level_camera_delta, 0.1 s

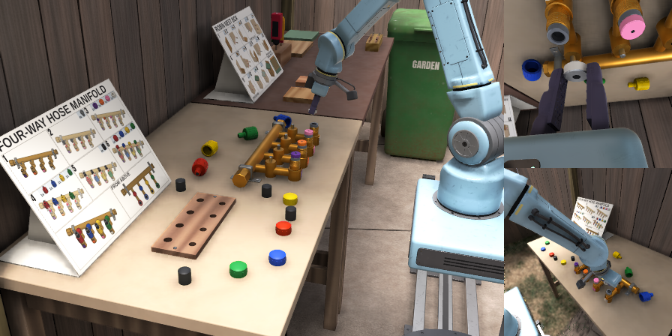R 171 542 1503, -27 96 7, -24 0 -97, 22. Camera 662, 0 44 90, 100 0 0

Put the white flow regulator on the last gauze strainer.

R509518516501507501492
